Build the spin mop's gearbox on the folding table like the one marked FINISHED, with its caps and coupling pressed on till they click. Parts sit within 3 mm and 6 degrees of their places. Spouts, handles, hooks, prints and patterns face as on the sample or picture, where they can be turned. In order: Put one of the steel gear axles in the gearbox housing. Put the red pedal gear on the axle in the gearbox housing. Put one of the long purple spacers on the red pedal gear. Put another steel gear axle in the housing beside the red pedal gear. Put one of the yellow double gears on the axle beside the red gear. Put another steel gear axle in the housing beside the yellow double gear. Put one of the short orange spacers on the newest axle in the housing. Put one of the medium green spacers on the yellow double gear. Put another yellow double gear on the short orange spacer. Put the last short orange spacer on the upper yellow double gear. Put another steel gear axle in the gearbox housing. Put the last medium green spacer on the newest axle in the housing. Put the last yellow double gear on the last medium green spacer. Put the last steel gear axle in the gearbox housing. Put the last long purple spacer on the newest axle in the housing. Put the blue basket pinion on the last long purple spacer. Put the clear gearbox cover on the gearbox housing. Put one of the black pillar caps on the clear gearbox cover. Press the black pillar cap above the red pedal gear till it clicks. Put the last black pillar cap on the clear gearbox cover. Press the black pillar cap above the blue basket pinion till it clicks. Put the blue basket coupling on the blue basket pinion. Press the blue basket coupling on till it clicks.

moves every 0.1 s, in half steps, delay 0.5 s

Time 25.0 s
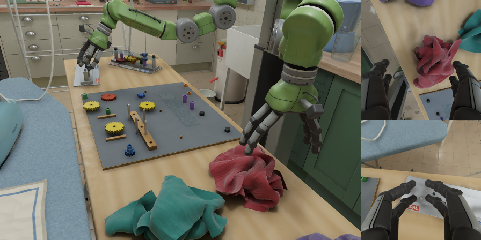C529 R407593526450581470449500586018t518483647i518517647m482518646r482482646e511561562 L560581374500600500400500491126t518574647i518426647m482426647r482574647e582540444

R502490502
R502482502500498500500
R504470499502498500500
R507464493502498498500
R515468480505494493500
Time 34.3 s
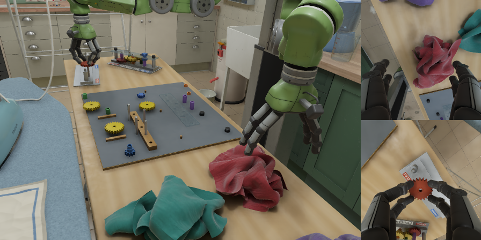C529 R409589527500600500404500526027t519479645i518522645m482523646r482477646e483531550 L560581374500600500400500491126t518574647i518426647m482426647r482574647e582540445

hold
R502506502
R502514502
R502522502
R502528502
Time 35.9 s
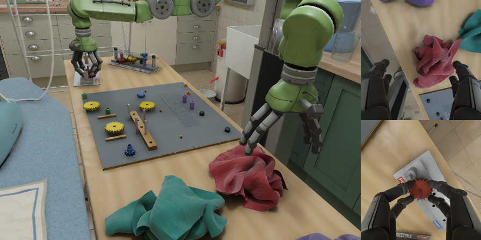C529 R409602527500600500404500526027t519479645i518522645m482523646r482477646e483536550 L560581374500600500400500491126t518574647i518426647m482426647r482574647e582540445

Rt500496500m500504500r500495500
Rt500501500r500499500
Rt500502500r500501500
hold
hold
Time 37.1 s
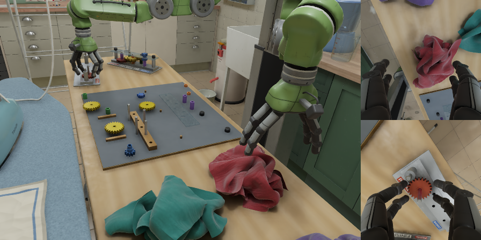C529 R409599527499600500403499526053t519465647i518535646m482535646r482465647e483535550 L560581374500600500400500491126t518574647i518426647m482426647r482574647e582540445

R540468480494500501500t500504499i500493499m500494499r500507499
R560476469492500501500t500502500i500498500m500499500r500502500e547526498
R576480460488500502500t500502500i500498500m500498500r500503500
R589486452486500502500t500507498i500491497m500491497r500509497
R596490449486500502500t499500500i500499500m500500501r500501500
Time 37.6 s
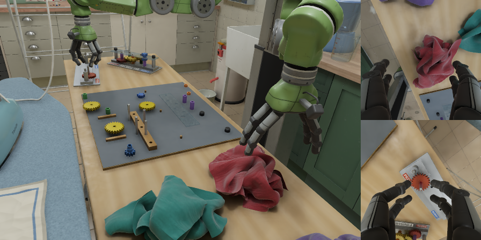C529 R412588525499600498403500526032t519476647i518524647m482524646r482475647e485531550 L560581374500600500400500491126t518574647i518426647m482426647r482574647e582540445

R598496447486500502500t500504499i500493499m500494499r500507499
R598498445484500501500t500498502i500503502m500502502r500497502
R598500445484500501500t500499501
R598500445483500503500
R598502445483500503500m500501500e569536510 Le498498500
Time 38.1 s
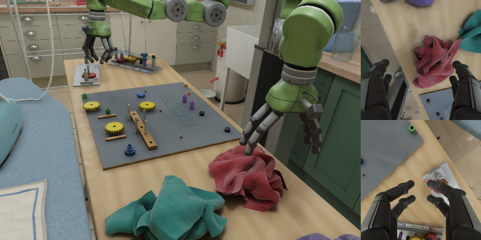C529 R430584515496599489404499526021t518481645i518518645m482519645r482482645e502539551 L560581374500600500400500491126t518574647i518426647m482426647r482574647e582540445

R596502447484500501500
R598502447484500501500
R598500445484500501500
R598502445483498503500
R598502447483498503500
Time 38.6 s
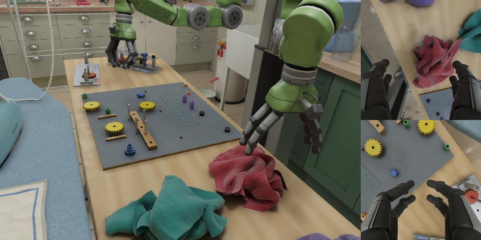C529 R457584499492596474404499527025t518480647i518521647m482520647r482480647e523547553 L560582374500600500400500491126t518574647i518426647m482426647r482574647e582540444

R598502449485500504500
R598504447486500502500
R594506449484500501500
R591508450484498501500
R584508455485498504500
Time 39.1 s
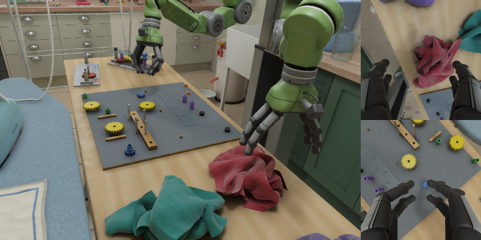C529 R480584485489592462403499526025t518480647i518521647m482521647r482479647e539554559 L560581374500600500400500491126t518574647i518426647m482426647r482574647e582540444

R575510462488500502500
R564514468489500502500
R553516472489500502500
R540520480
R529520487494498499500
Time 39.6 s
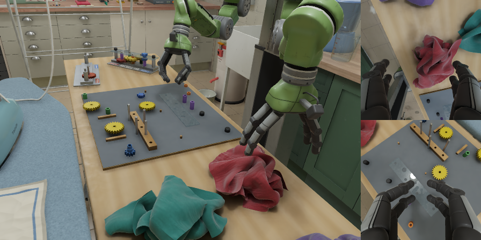C529 R505585470486585449404499526025t518479647i518521647m482521647r482479647e549558565 L560581374500600500400500491126t518574647i518426647m482426647r482574647e582540444

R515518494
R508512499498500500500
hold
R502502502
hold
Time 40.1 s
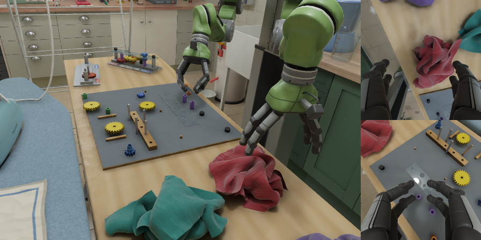C529 R516590464485582444403500526025t518479647i518521647m482521647r482479647e552561568 L560581374500600500400500491126t518574647i518426647m482426647r482574647e582540444

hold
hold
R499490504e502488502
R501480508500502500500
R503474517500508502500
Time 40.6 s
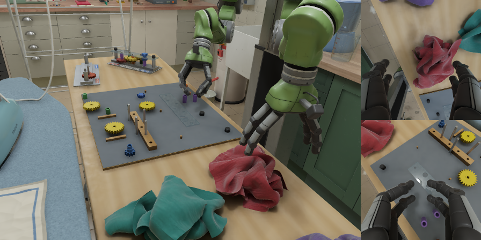C529 R517592464485581444404500526025t518479647i518521647m482521647r482479647e552562568 L560581374500600500400500491126t518574647i518426647m482426647r482574647e582540444

R506476525500514502500e506502515 Le500500500
R506482536500520500500
R509490544500524500500
R509498544500524500500
R508508540500522500500
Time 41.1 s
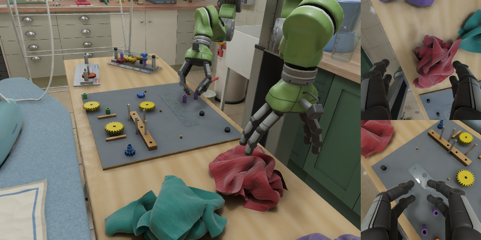C529 R517588466483581445405500530025t518479647i518521647m482521647r482479647e553560569 L560582374500600500400500491126t518574647i518426647m482426647r482574647e582539445

R505518529500518500500
R505524521500512500500
R502522512500506500500
R501514506
R501508504
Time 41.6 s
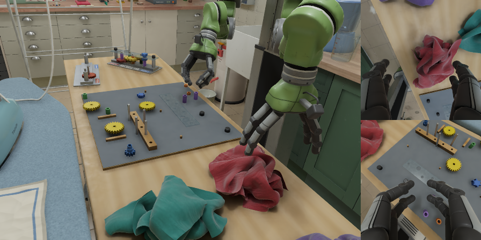C529 R518587476472581449412500548025t518480647i518521647m482521647r482479647e555560578 L560581374500600500400500491126t518574647i518426647m482426647r482574647e582539445

hold
hold
hold
R501490504
R503484509e500502500
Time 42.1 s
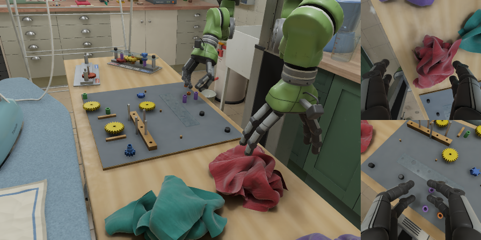C529 R518592477470581450414500552025t518479647i518521647m482521647r482479647e556561581 L560581373500600500400500491126t518574647i518426647m482426647r482574647e582539445

R505484521
R507490534
R506498536
R507510530
R505514519
R503512509
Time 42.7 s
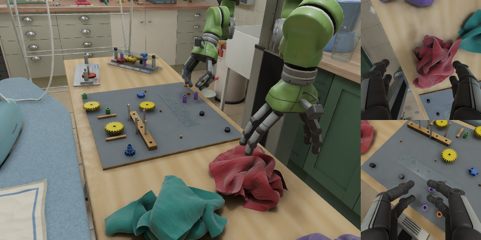C529 R519590479470581450414500551025t518479647i518521647m482521647r482479647e556561582 L560582373500600500400500491126t518574647i518426647m482426647r482574647e582539445

hold
hold
hold
hold
R502506502500502500500
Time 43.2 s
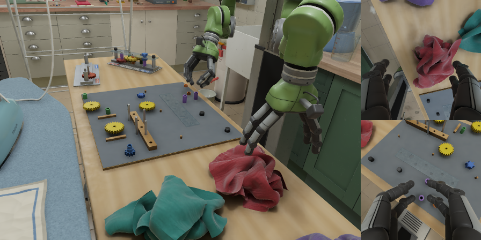C529 R520591485470581450414500551025t518479647i518521647m482521647r482479647e558560588 L560581374500600500400500491126t518574647i518426647m482426647r482574647e582539445

R502514502e500510500
R500522502
R500524502
R502524502
R502520502
R502514502
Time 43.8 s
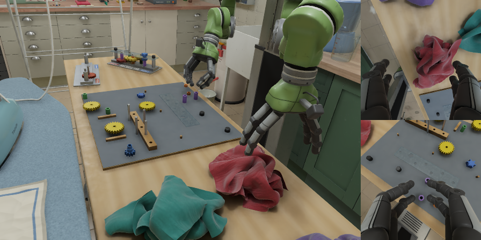C529 R520593485470581450415500552025t518479647i518521647m482521647r482479647e558561588 L560581374500600500400500491126t518574647i518426647m482426647r482574647e582539444

R502508502
R502504502
hold
hold
Rt500503500i500497500m500497500r500504500
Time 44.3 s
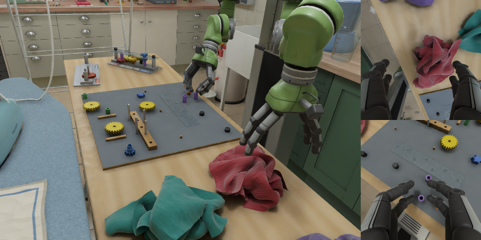C529 R520599485470581450415500552025t518480647i518521647m482521647r482479647e558563589 L560581374500600500400500491126t518574647i518426647m482426647r482574647e582540444

Rt500505500i500495500m500495500r500506500
Rt500505500i500494500m500495500
Rt500505500i500494500m500495500r500506500
Rt500505500i500494500m500495500r500506500
Rt500505500i500494500m500495500r500506500
Rt500505500i500494500m500500499r500501499
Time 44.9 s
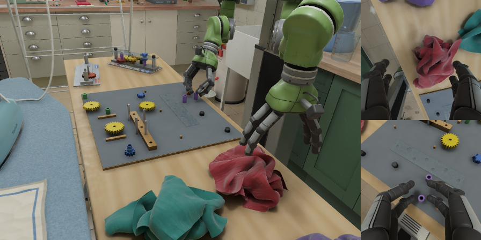C529 R520599485470581450415500552018t518483647i518518647m482517647r482483647e558563589 L560581374500600500400500491126t518574647i518426647m482426647r482574647e582540444

Rt500505500i500494500m500500499
Rt500505500i500494500
Rt500501499i500497498m500496499r500505498
Rt500504497i500492495m500489496r500511496
hold
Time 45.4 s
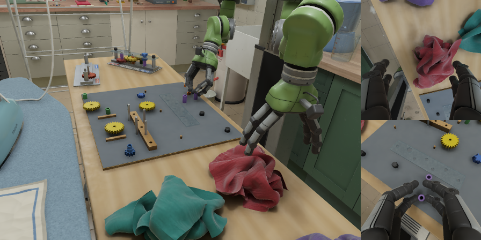C529 R520599485470581450415500552004t518490647i518510647m482515647r482487648e558563589 L560581374500600500400500491126t518574647i518426647m482426647r482574647e582540444

Rt500502499i500497498m500494498r500506498
hold
Ri500497499
R500498502r500506498e500486502
R500492502e500490500 Le500494500
